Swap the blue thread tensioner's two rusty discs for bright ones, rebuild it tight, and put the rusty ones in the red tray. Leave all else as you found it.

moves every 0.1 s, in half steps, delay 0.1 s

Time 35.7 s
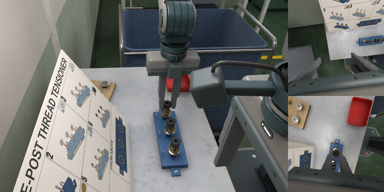C541 R524624378500600500598500521024e527526458 L538582285500600500490500599128e615500250

R503496503500348500500
R503496503500348500500
R503496503500348500500
R503496503500348500500e494526507
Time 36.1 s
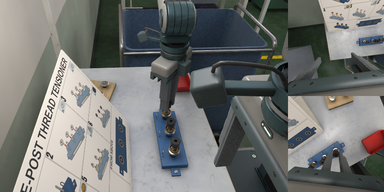C541 R524624378500600500550500587024e526531460 L538582285500600500490500599128e615499250

R503496503500350500500
R503496503500350500500
R503496503500350500500e496520501
R503496503500348500500
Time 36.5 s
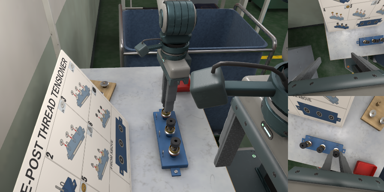C541 R524624378500600500470500595024e525535461 L538582285500600500490500599128e615500250

R501496504500356500500
R503498503500394500500
R503498503500440500500
hold
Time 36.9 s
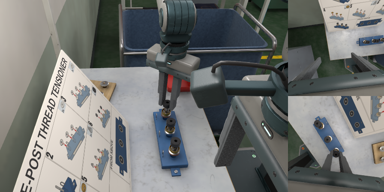C541 R525623378500600500414500552024e524538462 L538582285500600500490500599128e615500250

hold
hold
hold
R503480503
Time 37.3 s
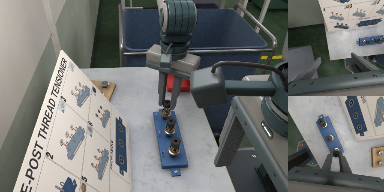C541 R525623378500600500411500546024e524538462 L538582285500600500490500599128e615500250

R498462505500502500500
R471450520500510500500
R442452538500520500500e507476534
R413464556500530500500e507484549
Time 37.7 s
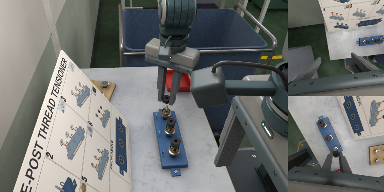C541 R523618379500600500412500548024e525536463 L539582285500600500490500599128e615500250

R396478567500534500500e505496552
R386488571500536500500e504504548
R385494574501536502500
R385498574501536502500
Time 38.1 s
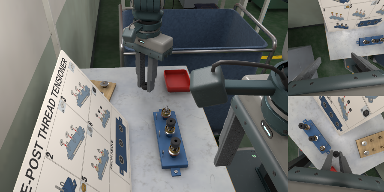C541 R506615390501600500423501564024e526534471 L538582285500600500490500599128e615500250

R385502574501536502500
R385508574501536502500
R385512574501538502500
R385516574501538502500
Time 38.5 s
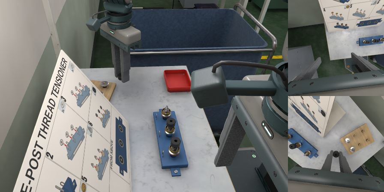C541 R488615401501600500437501578024e526537476 L538582285500600500490500599128e615500250

R387522573501536502500
R392530569501536502500
R400540563501534502500
R419548551501530504500
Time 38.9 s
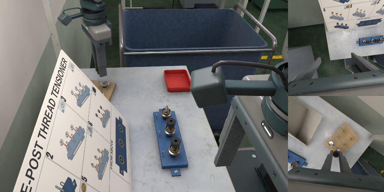C541 R470619413501600500454501589024e526542477 L538582285500600500490500599128e615500250

R442556538500524504500
R468550521500516504500
R485540512
R497524503
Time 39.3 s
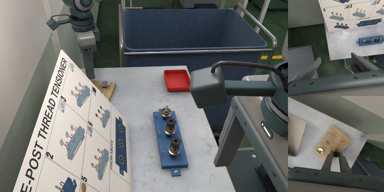C541 R461628419500600500466500594024e525548475 L538582285500600500490500599128e615500250

R501512502e498506490
hold
hold
hold
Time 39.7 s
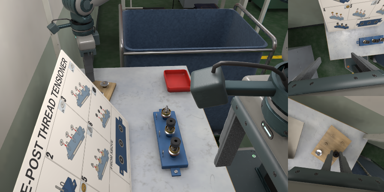C541 R460630419500600500467500594024e524549474 L538582285500600500490500599128e615500250

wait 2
R503500501
R504506500
R505510502
R503512503
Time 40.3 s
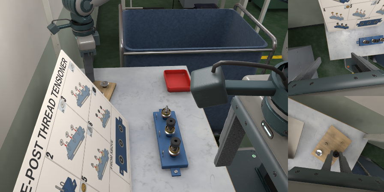C541 R460631419500600500467500594024e524549474 L538582285500600500490500599128e615500250

R503512503
R503512501
R503510501
hold
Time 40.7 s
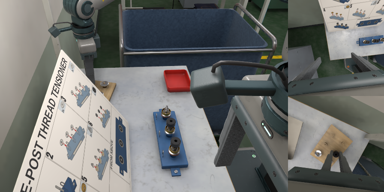C541 R460633419500600500467500594024e524550474 L538582285500600500490500599128e615500250

hold
hold
hold
R501500504500500500516
hold
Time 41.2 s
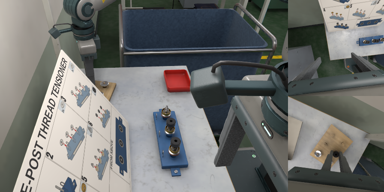C541 R460634419500600500467500594024e524551474 L538582285500600500490500599128e615500250

hold
R503498501
R503488501
R503474501
R515454494500502500500
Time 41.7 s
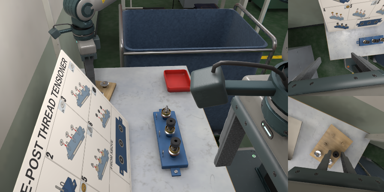C541 R460634419500600500467500594040e524551474 L538582285500600500490500599128e615500250

R536434482500506500500
R565428463500510500500
R593436448500512500500
R612450436499512498500e507456506
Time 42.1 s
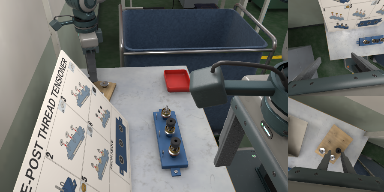C541 R464625416499600500469499595040e525545476 L538582285500600500490500599128e615500250

R621464430499512498500e506460500
R626474428499514498500e504462490
R628482427499514498500
R629486425499514498500
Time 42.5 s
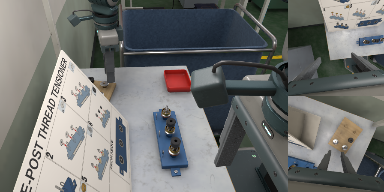C541 R482618405499600500476499597040e526538477 L538582285500600500490500599128e615500250

R631492424499512498500
R631496424499512498500
R629500425499512498500
R626510426499514498500e496488437
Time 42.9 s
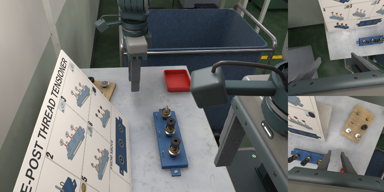C541 R502617392499600501483499598040e526534472 L538582285500600500490500599128e615500250

R623522430499514498500e496494431
R601540445499512498500
R566560465
R533568485
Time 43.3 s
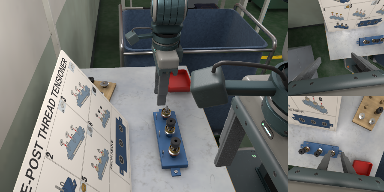C541 R521620380499600501490499600040e526532462 L538582285500600500490500599128e615500250

R512562497
R503544503
hold
R503508501
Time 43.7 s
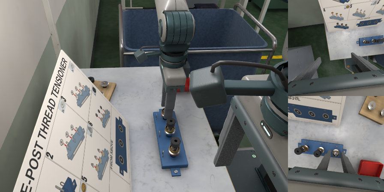C541 R525630378500600501492499600040e524538459 L538582285500600500490500599128e615499250

hold
hold
hold
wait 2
R503498501500500500460
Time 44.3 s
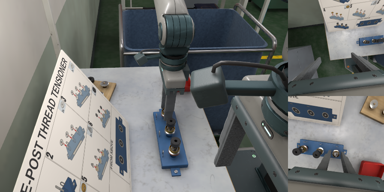C541 R525631378500600500492500600040e524539459 L538582285500600500490500599128e615500250

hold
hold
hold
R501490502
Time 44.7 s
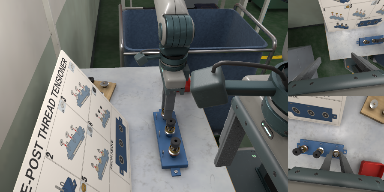C541 R525631378500600500492500600029e524539459 L538582285500600500490500599128e615500250

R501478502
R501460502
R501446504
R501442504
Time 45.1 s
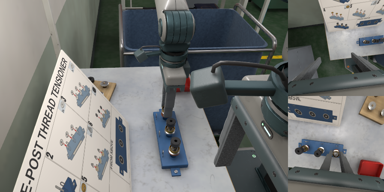C541 R525628378500600500492500600029e524537460 L538582285500600500490500599128e615500250

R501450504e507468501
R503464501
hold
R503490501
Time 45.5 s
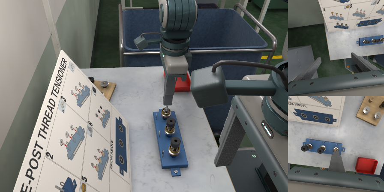C541 R525620378500600500492500600000e526532461 L538582285500600500490500599128e615500250

hold
R501498502500500500540
hold
hold
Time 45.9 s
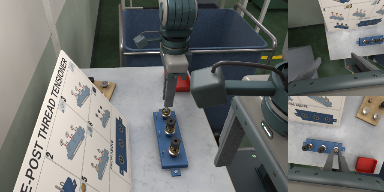C541 R524620378500600500492500600033e526531460 L538582285500600500490500599128e615500250

hold
hold
R503508503
R503522503
R503538503
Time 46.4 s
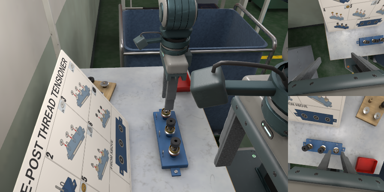C541 R525621378500600500492500600040e526531460 L538582285500600500490500599128e615500250

R501552502
R501554502
R501546502
R503532503
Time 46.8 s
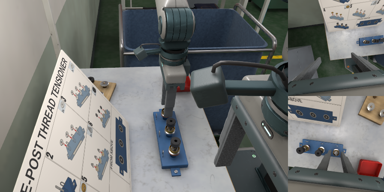C541 R524628378501600501492499600040e525536459 L538582285500600500490500599128e615500250

hold
hold
hold
hold
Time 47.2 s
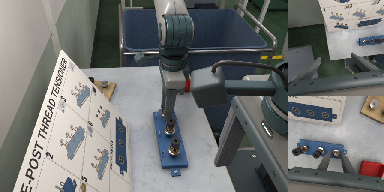C541 R525632378500600500492500600040e524539459 L538582285500600500490500599128e615500250

R501498502
hold
hold
R501498502500500500460
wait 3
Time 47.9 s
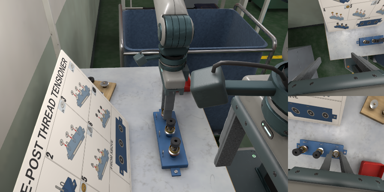C541 R524632378500600501492499600029e524539459 L538582285500600500490500599128e615500250

hold
R503490503
R503476503
R503458501
R501444502
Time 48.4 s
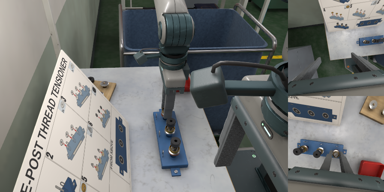C541 R525630378500600501492499600029e524538459 L538582285500600500490500599128e615500250

R501442502
R501450504e507468501
R503466501
hold
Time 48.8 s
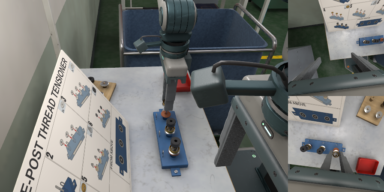C541 R525622378500600501492500600029e525533460 L538582285500600500490500599128e615500250

R503492501
hold
hold
R496486506
R488478513498502501500
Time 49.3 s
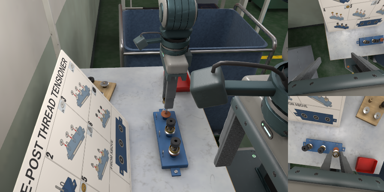C541 R525620378500600501492499600029e526531460 L538582285500600500490500599128e615500250

R466472529498506501500
R444474544500508500500
R419480562500512500500
R404486573500512500500
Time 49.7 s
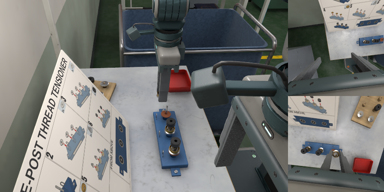C541 R519616382500600500494500600029e526530464 L538582285500600500490500599128e615500250

R394494581501514502500
R391498582501514502500
R391504582501514502500e503518544
R391508582501514502500e501520536
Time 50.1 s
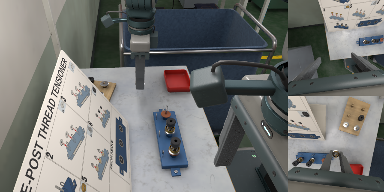C541 R502615395501600500502500600029e527532474 L538582285500600500490500599128e615500250

R391516582501514502500e500524528
R391522582501514502500e498532522
R399532577501514502500e498534516
R410540570501514502500
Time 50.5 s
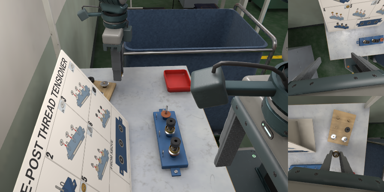C541 R485618408501600500510500600029e527536479 L538582285500600500490500599128e615500250

R431550553501512502500
R453554538501508502500
R474552521501506502500
R489542511
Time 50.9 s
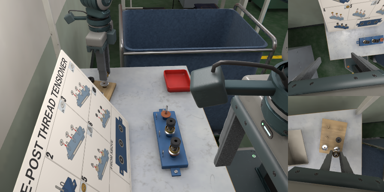C541 R474626416501600500516499599029e527542481 L538582285500600500490500599128e615500250

R498528505
hold
hold
hold
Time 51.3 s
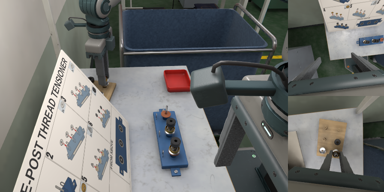C541 R473631417500600501517499599029e526545481 L538582285500600500490500599128e615500250

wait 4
R503502501
R503506501
R503508501
R501508502
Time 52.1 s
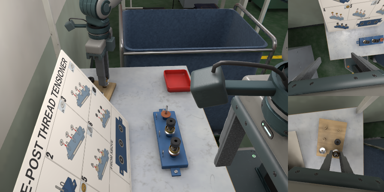C541 R473632417500600501517499599029e526545481 L538582285500600500490500599128e615500250

R501508502
R503506501
R503504501
hold
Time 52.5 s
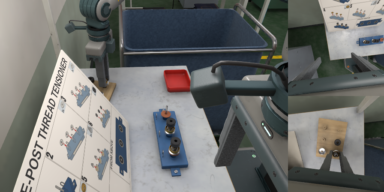C541 R473633417500600501517499599029e526546480 L538582285500600500490500599128e615500250

hold
hold
R501498502498500501511
hold
hold
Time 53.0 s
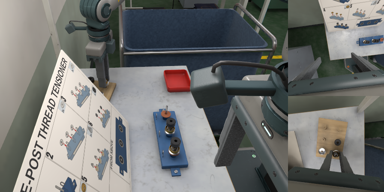C541 R473633417500600501517499599030e526547480 L538582285500600500490500599128e615500250

hold
hold
R503490503
R503478503
R503458501
